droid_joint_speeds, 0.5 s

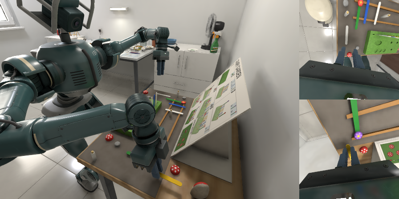R joints 89 39 -81 80 -102 87 40, 593 -233 42, 25 -1 -97, 0 100 -1, 11. L joints 130 69 -112 116 -65 83 -141, 398 261 131, 11 -25 -96, -13 -96 24, 24. Torso joints 234. Base. Camera 671 -448 432, -37 76 -54, 90 44 0

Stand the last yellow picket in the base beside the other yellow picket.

[0.12, 0.10, -0.13, 0.63, -0.27, -0.17, -0.69, 1.00, 0.00, 0.00, 0.00, 0.00, 0.00, 0.00, 0.00, 0.78, 0.002, 0.000, 0.000, 0.000]
